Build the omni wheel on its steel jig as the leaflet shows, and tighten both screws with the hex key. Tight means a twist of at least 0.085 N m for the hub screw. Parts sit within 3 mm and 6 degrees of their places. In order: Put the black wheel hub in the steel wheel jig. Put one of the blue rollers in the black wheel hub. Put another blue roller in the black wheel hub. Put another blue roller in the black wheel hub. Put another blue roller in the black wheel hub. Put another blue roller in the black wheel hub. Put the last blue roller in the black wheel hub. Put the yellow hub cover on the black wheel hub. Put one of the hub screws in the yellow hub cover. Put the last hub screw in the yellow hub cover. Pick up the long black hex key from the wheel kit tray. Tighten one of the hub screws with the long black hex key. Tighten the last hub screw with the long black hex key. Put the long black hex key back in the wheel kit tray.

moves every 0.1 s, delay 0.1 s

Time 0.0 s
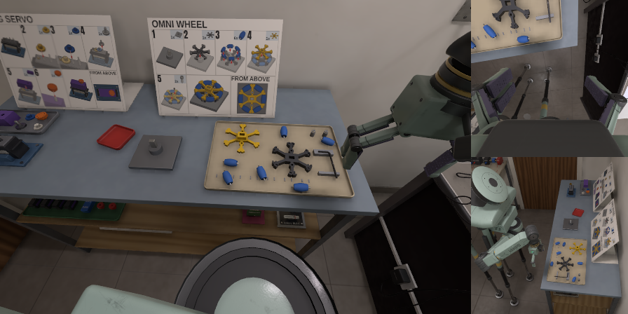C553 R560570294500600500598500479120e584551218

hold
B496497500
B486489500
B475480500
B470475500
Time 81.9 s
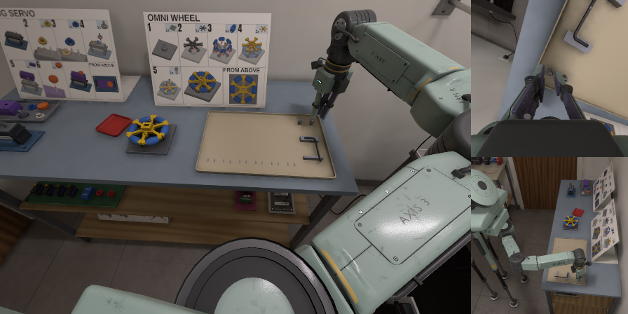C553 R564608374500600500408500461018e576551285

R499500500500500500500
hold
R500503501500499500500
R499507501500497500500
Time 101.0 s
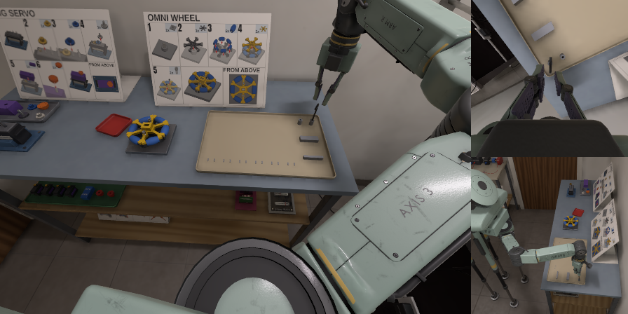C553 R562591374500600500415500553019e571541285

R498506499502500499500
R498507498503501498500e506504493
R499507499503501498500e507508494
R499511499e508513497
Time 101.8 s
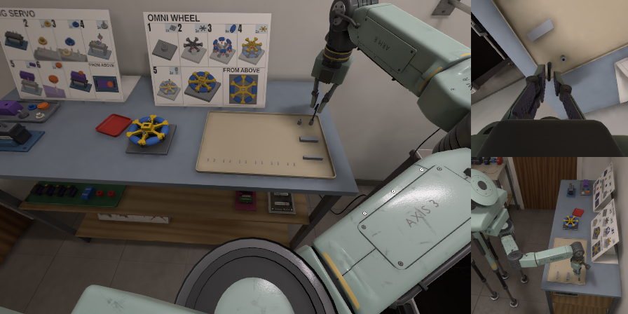C553 R561600374504600504415501553015e576547283

hold
hold
R500500500500500500485
R500500500
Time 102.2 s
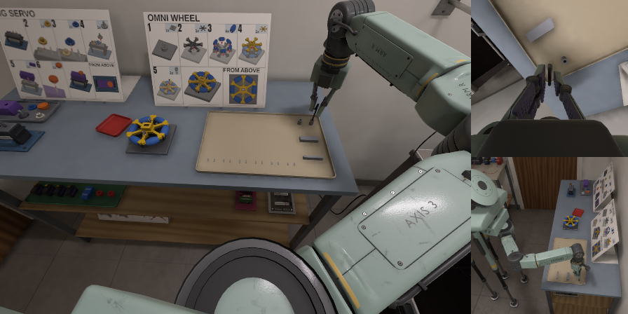C553 R561602374504600504415501553013e576548283

hold
hold
hold
hold
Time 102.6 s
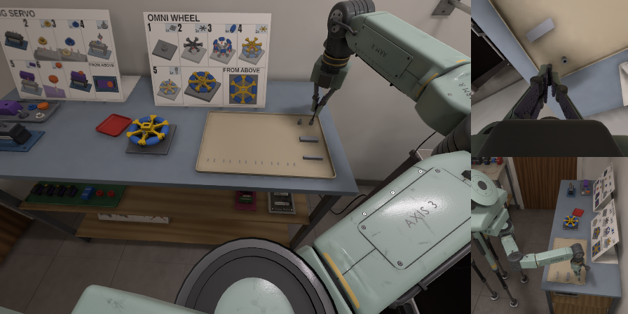C553 R561602374504600504415501553004e576548283

hold
hold
hold
hold
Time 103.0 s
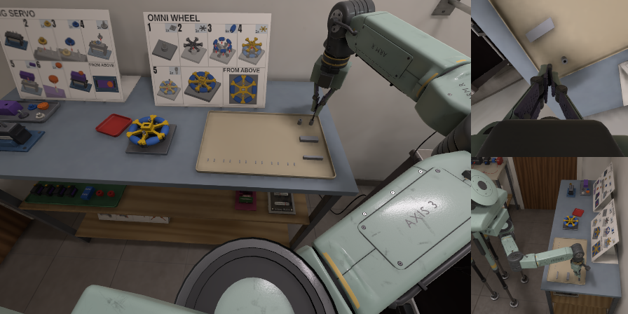C553 R561602374504600504415501553004e576548283

R500495500
R499489500
R497482499500497500500
R492479499500492500500
R479480497499478500500
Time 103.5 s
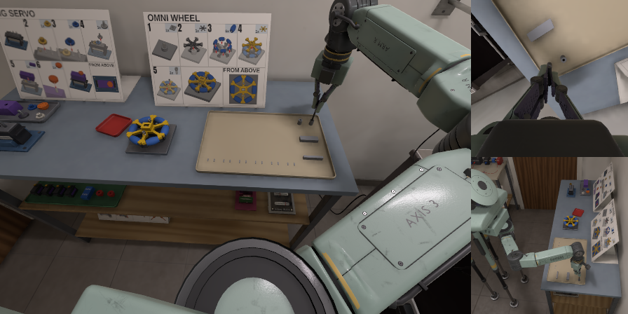C553 R560595374503600505413501549003e575545283

R464483494498463499500
R453487492498452498500
R446488492498446498500
R446490492497445499500
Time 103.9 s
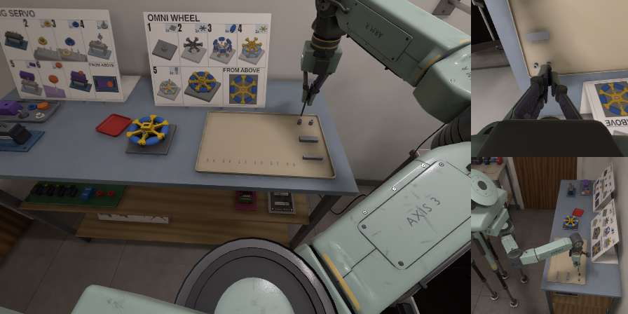C553 R545590371503600505400503497003e573543285

R445491491497443499500
R444491491497442499500
R445491491498444499500
R444491491498443499500
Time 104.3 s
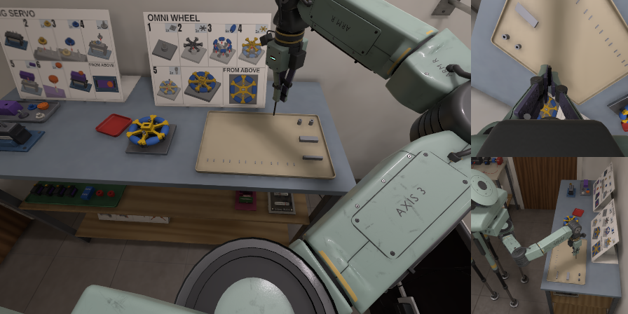C553 R521586367502600503434504425003e568544293

R446493491498443499500
R445493491498442499500
R445493491498443499500
R445494492498444500500
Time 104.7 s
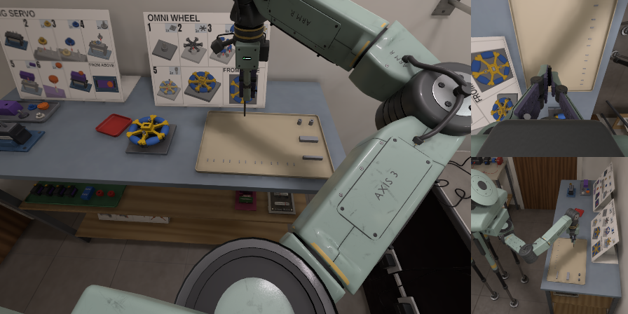C553 R496582363502600503520502402003e559546304

R445495491498443500500e470499525
R446495491499444500500e469493521
R445494491499443500500e466496522
R444495491499442500500
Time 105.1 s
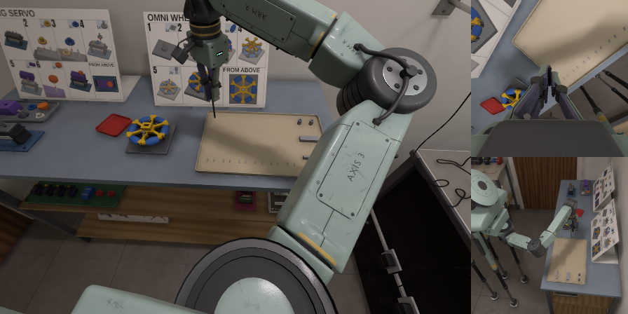C553 R473580359501600502585500448003e546545314

R444497492499442500500
R444497491499442500500e459496518
R445498491499442500500e457494515
R445498491500443500500e455500515
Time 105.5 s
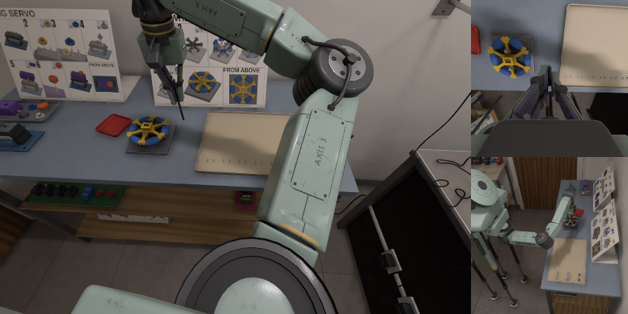C553 R453579356501600501598499518003e528545322

R446500491499444501500e454507515
R451503492499449501500
R460507493500458501500
R474511495500473501500
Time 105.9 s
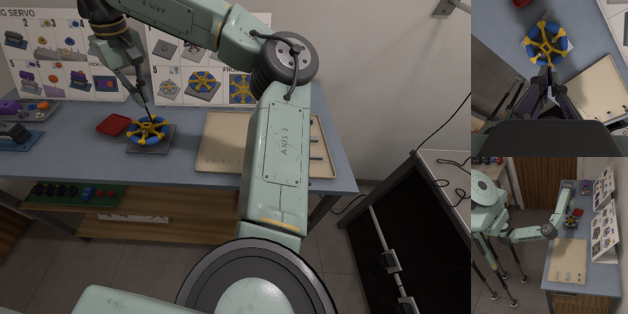C553 R431579352500600499558500581003e510548327

R489512499501488500500
R497508500500496500500
hold
hold
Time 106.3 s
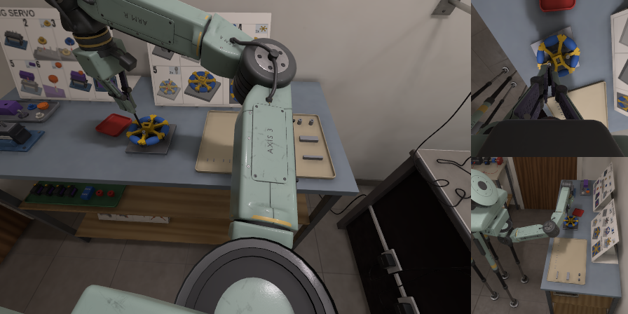C553 R426583351500600500543500590003e508550328

hold
R501505500
R501510500
R501511500
R501507500
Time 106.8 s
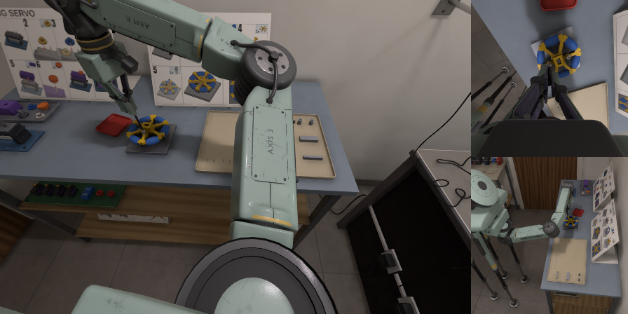C553 R426585351500600500543500590003e509551328

R501505500500502501500
R500504500500508500500
R501502501500528500500
R501500502500548500500
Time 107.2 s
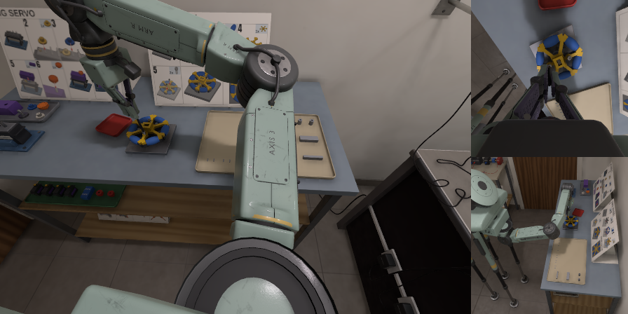C553 R427587351500600500557500582003e510551328

R502500502500559500500
R502500501500560500500
R503500500500562500500
R503500500500561500500
